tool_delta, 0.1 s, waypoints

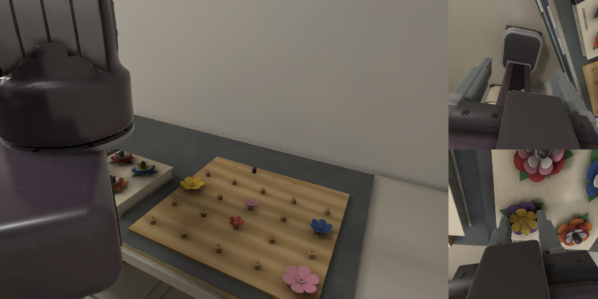R -321 396 682, 0 100 -1, 98 -1 -21, 41. L -473 193 489, 0 100 0, 92 0 39, 94. Base. Camera 469, 2 44 90, 100 -4 0

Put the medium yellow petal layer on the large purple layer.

R500500500500500501508 L500500500500500500500 B500500500
